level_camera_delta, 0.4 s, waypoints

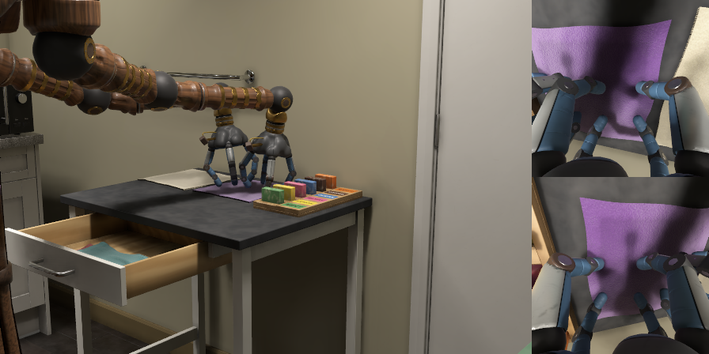R -4 478 2208, -16 98 13, -6 -15 99, 85, tips 0 -53 179, 53 0 179, 0 52 179, -51 0 179. L -107 478 2297, 16 98 -14, -99 15 -9, 81, tips 0 51 179, 50 0 178, 0 -50 178, -50 0 178. Base. Camera 1327, 0 20 98, 100 0 0

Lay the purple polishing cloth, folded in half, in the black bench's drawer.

R502501498500500500480t500510498i485500496m500486496r514500496 L498501501500500500490t500494498i493500498m500507498r508501498 B500500500
